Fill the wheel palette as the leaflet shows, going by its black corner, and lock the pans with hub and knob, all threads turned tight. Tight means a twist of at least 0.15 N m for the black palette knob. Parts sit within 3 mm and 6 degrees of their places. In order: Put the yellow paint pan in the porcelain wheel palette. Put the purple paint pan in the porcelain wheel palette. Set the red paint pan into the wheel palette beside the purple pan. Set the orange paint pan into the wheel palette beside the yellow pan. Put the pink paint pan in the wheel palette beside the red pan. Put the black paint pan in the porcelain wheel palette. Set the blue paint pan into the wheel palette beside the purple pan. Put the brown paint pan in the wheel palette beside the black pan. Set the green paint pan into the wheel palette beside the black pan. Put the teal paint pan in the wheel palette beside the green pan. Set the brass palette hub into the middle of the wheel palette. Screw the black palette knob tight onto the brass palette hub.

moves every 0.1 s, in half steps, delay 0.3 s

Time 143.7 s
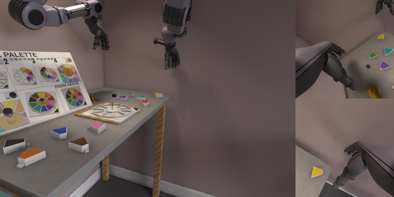C515 R536523540500600500536500593096t515488623i526605624m505606625r484606622l460602603e528463436 L434498518500600500464500407096t515512623i526395624m505394625r484394622l460398603e394472424

hold
Lm500502500
Lm500519499r501511501l500502501
Lm500544485r504542494l505524507
Li500501500m500554462r505562467l511553495
Lm500539457r503549448l512559467
Lm500516470r501520459l507536454
Lm500504488r500503481l501509467
Lm500501494r500501493l499498486
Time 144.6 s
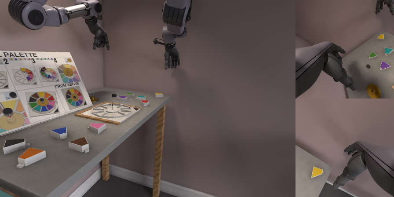C515 R536523540500600500536500593096t515488623i526605624m505606625r484606622l460602603e528463436 L434498518500600500464500407073t515512623i526396625m505453590r489458589l472453596e394472424

Li500501501m500500496r500500495l500499494
R512500490500502500500 L502504502t500497501i499508501m500500497
R531500473498506498500 L505512505500502500500t500493501i499511501
R548500456497510495500 L514534511500504500500t500490501i499512500r500500499
R558496445497512493500 L524562523500506500500t500489500i500504500
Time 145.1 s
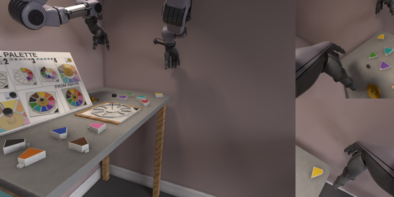C515 R536523540500600500537500593096t515488623i526605624m505606625r484606622l460602603e528464435 L434498518500600500464500407069t515512623i526398625m505456575r489460567l473462560e394473424

R562492436497512491500 L535586533500508500500t500495500i500503500
R562488428497512491500 L540600538500512500500t500495500i500502500
R559484419497512491500 L545612543500512500500t500495500i500506500m500500499l500500499
R553480418497512491500 L545610543502512500500t500488501i499512500m500500497r500500497l500500498
R545476419497512491500 L542602540502512500500t500497500i500502500m500501500r500499500l500501500
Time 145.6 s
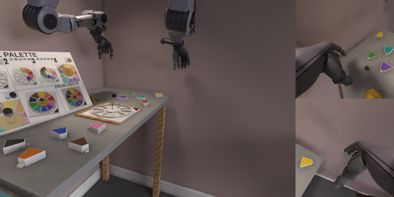C515 R552521524506600498546499589096t515488623i526605624m505606625r484606622l460602603e530472421 L441517525500600499457500410051t515499624i524410626m505456575r489460566l473462560e409477427

R536474421497510491500 L535590533502510500500t500503500i501495500m500500501r500500501l500500501
R528476432497506491500 L524564523502506500500
R523478441497506493500 L514536515
R513484460497504495500 L505516507
R505492485
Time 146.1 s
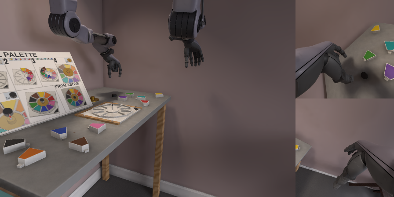C515 R564514502514599496554496584096t515488623i526605624m505606625r484606622l460602603e532477403 L451542535500600500449500414046t515495625i524412626m505457574r489460566l473463560e423478437

hold
L500500500
L500500500500502500500
L500500500
L500500502500500500500
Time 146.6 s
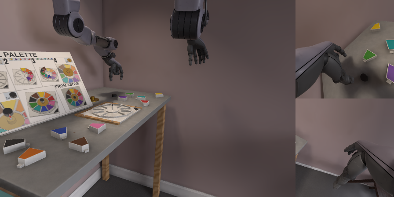C515 R566512497516599494556496583096t515488623i526605624m505606625r484606622l460602603e532478399 L452544536500600500449500414048t515497625i524411626m505456574r489460566l473462560e424478438

L500500500
B503496497
B509486489
B517473478
B523462470
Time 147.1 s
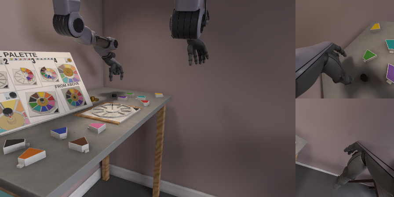C515 R566512497515599494556496583096t515488623i526605624m505606625r484606622l460602603e533478399 L452544536500600500448500415048t515497625i524411626m505456574r489460566l473462560e424478439

B527454464
B528452463
B526457466
B521465472
B514477481
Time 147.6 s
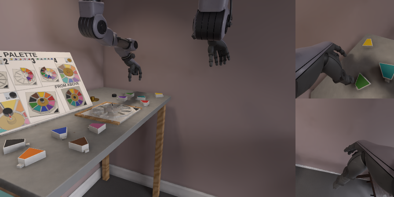C515 R601512490515599492565496576096t515488623i526605624m505606625r484606622l460602603e556478396 L492544541500600500439500421048t515497625i524411626m505456574r489460566l473462560e453478448

B506490492
hold
hold
hold
hold
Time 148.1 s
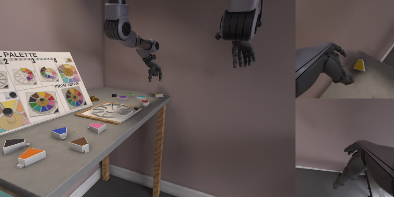C515 R618512484514599491569496572096t515488623i526605624m505606625r484606622l460602603e569478393 L513544542500600500434500425048t515497625i524411626m505456574r489460566l473462560e469478451

hold
hold
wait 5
L504504501500506500500
L510508500500516500500
L522518502500538500500
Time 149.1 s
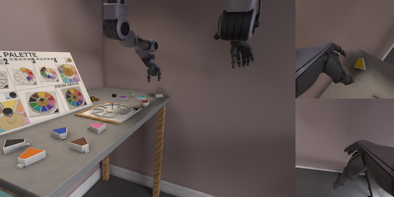C515 R618512484514599491569496572096t515488623i526605624m505606625r484606622l460602603e568478394 L513544542500600500434500425048t515497625i524411626m505456574r489460566l473462560e468478451

L532528502500556500500
L538538505500564500500
L536544502500562500500
L526544503500544498500
L514540500500524498500
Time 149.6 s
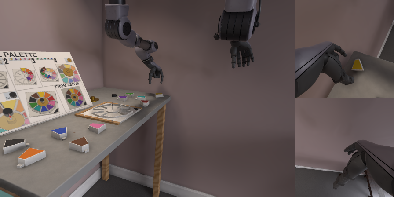C515 R618512484514599491569496572096t515488623i526605624m505606625r484606622l460602603e568478394 L518549542500600500414500450048t515497625i524411626m505456574r489460566l473462560e472476462

L504528499500510500500
L502516498
L500508500
hold
hold
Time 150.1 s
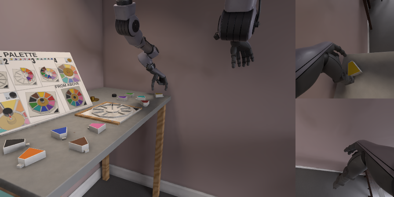C515 R618512484514599491569496572096t515488623i526605624m505606625r484606622l460602603e568478394 L523559542500600500403500476048t515497625i524411626m505456574r489460566l473462560e478472472

hold
hold
hold
L498500500
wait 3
L500516500t500498500i500503500
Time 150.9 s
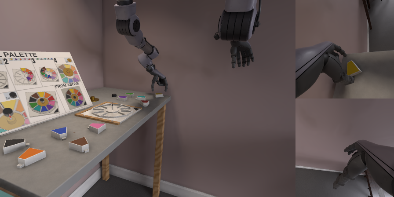C515 R618512484514599491569496572096t515488623i526605624m505606625r484606622l460602603e568478394 L523560542500600500403500476048t515497625i524411626m505456574r489460566l473462560e478472472

L500530500t500494500i499507500
L502530500t500491500i499510500
L502524500t500490500i499510500
L500516500t500491500i499510500
L500508500t500491500i500505500
Lt500498500
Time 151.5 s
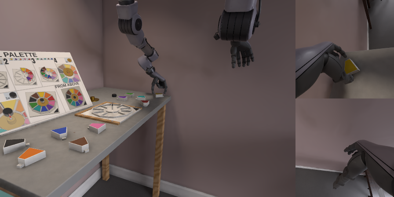C515 R618512484514599491569496572096t515488623i526605624m505606625r484606622l460602603e568478393 L523566542500600500403500476037t515490625i524419626m505456574r489460566l473462560e481469478

Lt500501499i500504499m500500499r500500499l500500499
Lt500497499i499509498m500500497r500500497l500500497
Lt501492499i499511498
Lt501490499m500500497r500500497l500500497
L500498500t501487499i499511499m500500497r500500497l500500498
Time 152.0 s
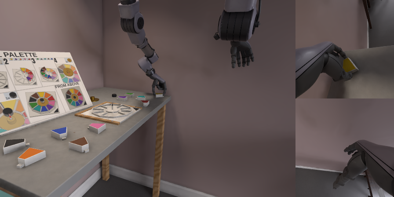C515 R618512484514599491569496572096t515488623i526605624m505606625r484606622l460602603e568478394 L523567542500600500403500476030t515486624i523426625m505456574r489460566l473462559e482468479

L500484500i499511498m500500497r500500497l500500498
L500468500m500500497r500500497l500500498
L498450498i499512497m500500497r500499497l500499498
L491440492500502500500
L476450473500506502500t503488499m500500497r500499498l500499498
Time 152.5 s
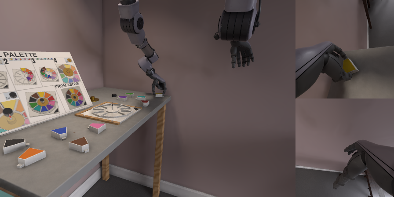C515 R618512484514599491569496572096t515488623i526605624m505606625r484606622l460602603e568478394 L523565542500600500403500476028t514485624i523427626m505456568r489460560l473462555e480470475

L458470452500508502500
L439488430499510504500
L425496416497514506500i499511498m500499498r500499499l500499499
L422500411497516504500
L420502411499516504500
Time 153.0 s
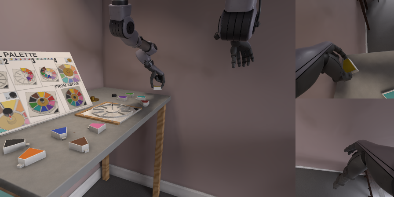C515 R618512484514599491569496572096t515488623i526605624m505606625r484606622l460602603e568478394 L516553535499600501402499480028t515485625i523428625m505456564r488459557l473461552e466477459

L421502409499516506500
L422502411499514506500
L422502411499514504500
L420502411499516504500
L420502411501516506500
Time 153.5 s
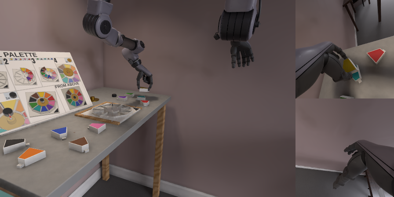C515 R618512484514599491569496572096t515488623i526605624m505606625r484606622l460602603e568478394 L495553510493600501400493495029t515485625i523427626m505455563r488458556l472460551e444475439

L421500409501516506500
L423500409499514506500
L419502408499514506500
L421502409501516504500
L422502411501516504500
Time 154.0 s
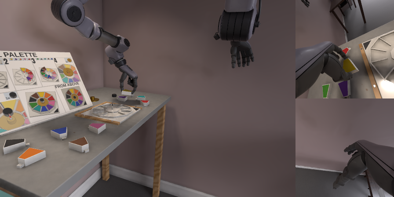C515 R618512484514599491569496572096t515488623i526605624m505606625r484606622l460602603e568478394 L473553485489599503401488509029t515485625i523427626m505455563r488458556l472460551e422464423

L431508421501512504500
L442516435501510504500
L463528457500508502500
L483536479500504502500
L495530493
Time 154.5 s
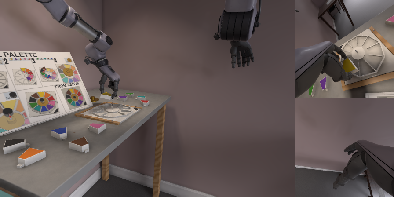C515 R618512484514599491569496572096t515488623i526605624m505606625r484606622l460602603e568478394 L453554462485599506404484521029t515485625i523427626m505455563r488458556l472460551e409449413

L498518498
hold
L500502502
hold
hold
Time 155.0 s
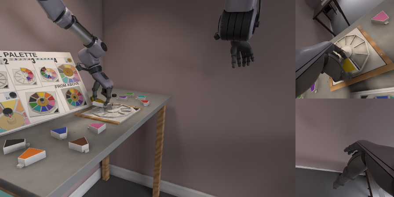C515 R618512484514599491569496572096t515488623i526605624m505606625r484606622l460602603e568478394 L449561458484598506405483524029t515485625i523427626m505455563r488458556l472460551e412452412

L502500500
L504502501
L506504501500498498500
L504508501
L502510498500500498500
L503508496499500496500
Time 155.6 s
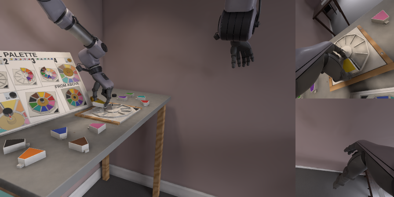C515 R618512484514599491569496572096t515488623i526605624m505606625r484606622l460602603e568478394 L450562458484598506404483524029t515485625i523427626m505455563r488458556l472460551e413452412

L504506499497500491500
L500508502495500485500
L493510503492500478500
L493506503491500482500
L495504503494500489500
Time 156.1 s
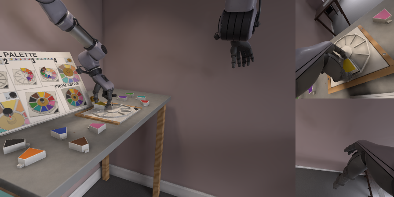C515 R618512484514599491569496572096t515488623i526605624m505606625r484606622l460602603e568478394 L451564457489599505404488524029t515485625i523428626m505455563r488458556l472460551e412453415

hold
L500502502500500498500
L500502500
hold
Lt500491499i499508498
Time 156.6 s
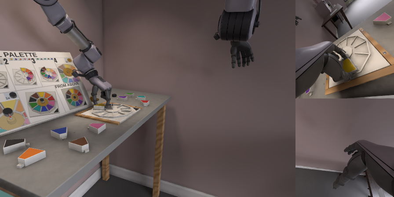C515 R618512484514599491569496572096t515488623i526605624m505606625r484606622l460602603e568478394 L450565458501600500403501524029t515485625i523428626m505455563r488458556l472460551e410453421

Lt500497500i500503500
L500500500t500501500i500499500
hold
Lt500501500
Lt500501500i500499500
L500496500t500503500i500497500
L500484500t501507500i501491500m500501503r500501503l500501502
L500472500t500509500i501489500m500501506r500501505l500501504
L499460504t500509500i501489500m500500507r500502506l501502505
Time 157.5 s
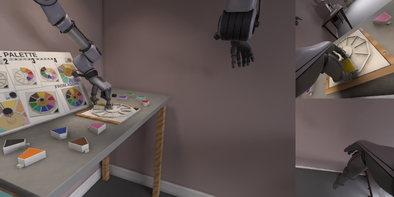C515 R618512484514599491569496572096t515488623i526605624m505606625r484606622l460602603e568478394 L450565458501600500403501524033t515488625i523425626m505455563r488458556l472460551e410453421

L502454511m500500506r500501505l500501505
L511460530500496500500t500501500m500500505r500501504l500501504
L519474552500494500500m500500504r500500503
L529488578500492500500
L532498595500490500500m500500501
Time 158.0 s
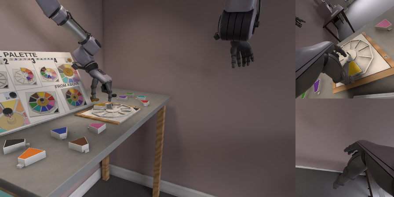C515 R618512484514599491569496572096t515488623i526605624m505606625r484606622l460602603e568478393 L451555461501600500403501523050t515498625i524411626m505456572r489460564l473462558e403446423

L537500604500488500500
L535500602500488500500
L535500602500488500500
L535502602500488500500
L531506589500490500500
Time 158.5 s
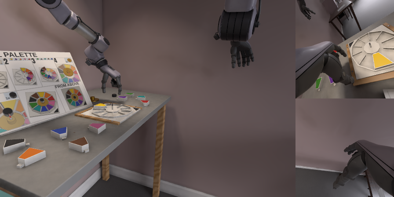C515 R618512484514599491569496572096t515488623i526605624m505606625r484606622l460602603e568478394 L459553486501600500401501514049t515497625i524411626m505456574r489460566l473463559e409454435

L526512574500492502500
L518524548
L510530524502498500500
L503524507
L500514502
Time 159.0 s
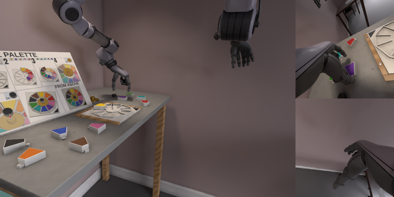C515 R618512484514599491569496572096t515488623i526605624m505606625r484606622l460602603e568478393 L467556508500600499400500505049t515497625i524411626m505456574r489460566l473463559e422465448

hold
L500502500
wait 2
L498516498i500501500
L500532498t500497500i500504500
L502530498t500493500i499507500
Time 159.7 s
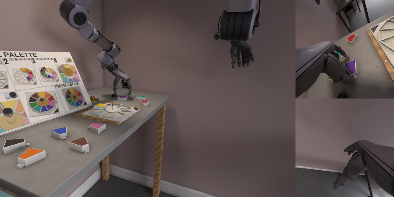C515 R618512484514599491569496572096t515488623i526605624m505606625r484606622l460602603e568478394 L467560509500600500400500505049t515497625i524411626m505456574r489460566l473463559e426466449

L502524500t500491500i499510500
L498516500t500491500i499511500
L500508500t500491500i499510500
L500504500t500492500i500505500
Lt500502500
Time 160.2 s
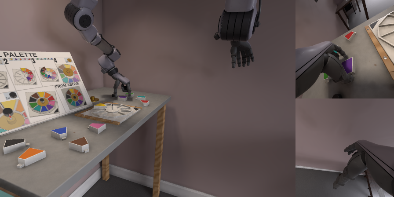C515 R618512484514599491569496572096t515488623i526605624m505606625r484606622l460602603e568478394 L467567509500600500400500505037t515490625i523420626m505456574r489460566l473463559e431469451

Lt500500499i499506499
Lt500496499i499510498m500500497r500500497l500500498
L500500500t501490499i499511498
L500496500t501489499m500500497r500500497l500500497
L500482500t502486499i499511498m500500497r500500497
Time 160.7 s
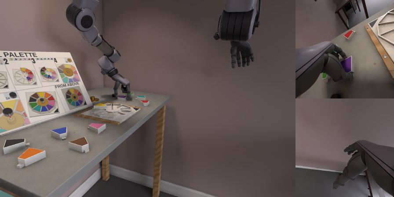C515 R618512484514599491569496572096t515488623i526605624m505606625r484606622l460602603e568478394 L467567509500600500400500505030t515487624i523428626m505456574r489460566l473463559e431469451

L500466500i499512497m500500497l500500498
L498450498m500500497r500500497l500500498
L502442490500498500500t502488498m500500497r500499497l500500498
L506452468499492496500
L512468443499486494500m500500497r500499498l500499498
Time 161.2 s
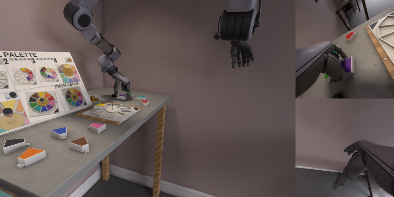C515 R618512484514599491569496572096t515488623i526605624m505606625r484606622l460602603e568478394 L467562509500600500400500505029t514486625i523428626m505456568r489460561l473463555e426467449

L516488420499482492500
L521498404500478490500
L520500396500476490500t502488499m500499498r500499499l500499499
L521500390500476490500
L523502392500476490500
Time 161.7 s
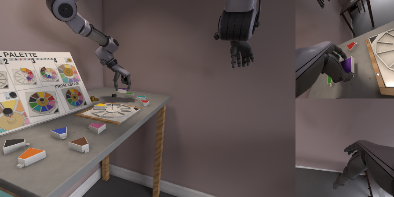C515 R618512484514599491569496572096t515488623i526605624m505606625r484606622l460602603e568478394 L470553495505600500400505493029t514486624i523429625m505456564r488458557l473462552e416460432

L522502396500476490500r500499499l500499499
L521508406502478490500
L516516422501482492500
L511528447501488494500
L505536474
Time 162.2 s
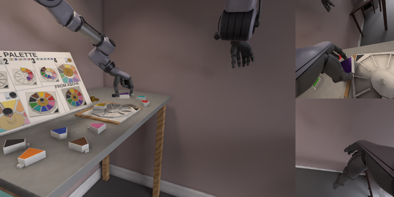C515 R618512484514599491569496572096t515488623i526605624m505606625r484606622l460602603e568478394 L477553466514599502405514471030t515487624i523429625m505455563r488457556l472460551e419454405

L503530492500498498500
L500518498
hold
hold
hold
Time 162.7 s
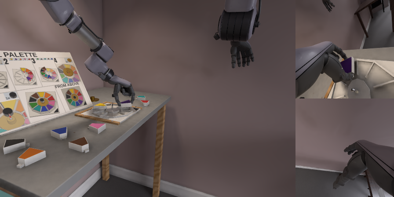C515 R618512484514599491569496572096t515488623i526605624m505606625r484606622l460602603e568478394 L479560456517598505409518464030t515487624i523429625m505455563r488457556l472460551e424456401

L500502500
L502504502498500502500
L506508503494500501500
L504510503
L500510502
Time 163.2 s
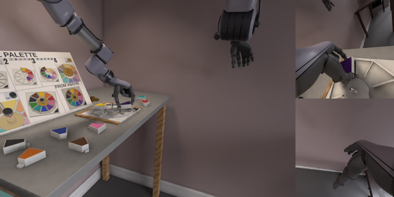C515 R618512484514599491569496572096t515488623i526605624m505606625r484606622l460602603e568478394 L479562456517599504408517464030t515487624i523429625m505455563r488457556l472460551e424456401

L496508499500500502500
L496506499499498506500
L500508498496500513500
L506510501494500521500
L506510501496500522500
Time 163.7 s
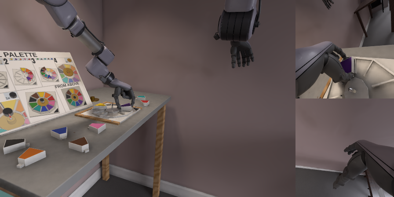C515 R618512484514599491569496572096t515488623i526605624m505606625r484606622l460602603e568478394 L479564456515599502408514463030t515487624i523429625m505455563r488457556l472460551e426458402

L506508501497500516500
hold
hold
L498506500500500502500
hold
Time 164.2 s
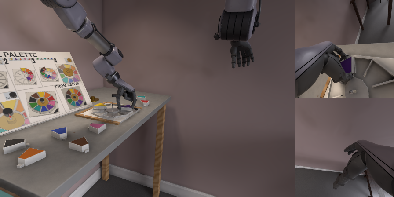C515 R618512484514599491569496572096t515488623i526605624m505606625r484606622l460602603e568478393 L480565457501600498407500463030t515487624i523430625m505455563r488457556l472460551e434460398

Lt501489499i499508499
L498504498t501496500i500503500
Lt500501500i500499500
hold
Li500499500
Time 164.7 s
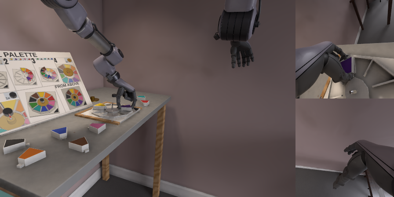C515 R618512484514599491569496572096t515488623i526605624m505606625r484606622l460602603e568478393 L480565457501600498407500463030t514487624i523429625m505455563r488457556l472460551e434460397

Lt500501500i500498500
L500500498t500502500i500496500
L500488498t501506500i501490501m500501503r500501502l500501502
L502474500t501508500i502484501m500501507r500501505l500501504
L502458502500502500500t500509500i501486501m500502507r500501505l500501504
L503450507500508500500t500504500i501492500m500500506r500501505l500501505
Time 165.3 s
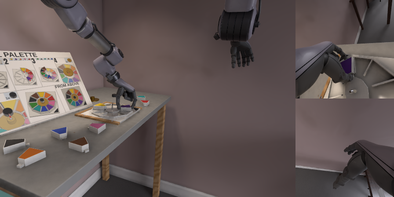C515 R618512484514599491569496572096t515488623i526605624m505606625r484606622l460602603e568478394 L480565456500600498407499463035t514491624i523426625m505455563r488457556l472460551e434460397

L511458518500528500500m500500505r500501505l500501504
L524472535500550498500t500498500r500501504l500501504
L538486551500572498500t500498500r500501503
L544496561502590500500
L547500567500600498500
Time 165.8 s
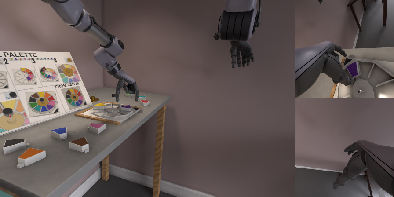C515 R618512484514599491569496572096t515488623i526605624m505606625r484606622l460602603e568478394 L481554459500600498403499476050t515499624i524411626m505457573r489459564l473462558e431459399

L547500567500602498500
L547498569500602500500
L549500566500602500500
L546506561498594500500
L536512549498578500500
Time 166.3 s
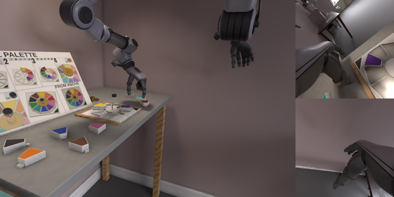C515 R618512484514599491569496572096t515488623i526605624m505606625r484606622l460602603e568478394 L493553476499600501419499558049t515497624i524411626m505457574r489460566l473462560e449476427

L525520533498552500500
L513528517500528500500
L505526505500512500500
L502518500
hold
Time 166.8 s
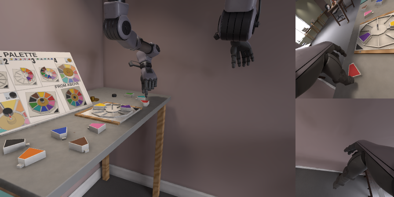C515 R618512484514599491569496572096t515488623i526605624m505606625r484606622l460602603e568478393 L502557489501600500474500597049t515497624i524411626m505457574r489460566l473462560e474479446

L500502500
hold
hold
L500516500t500497500i500502500
L498532498t500494500i499506500
L498532498t500491500i499509500
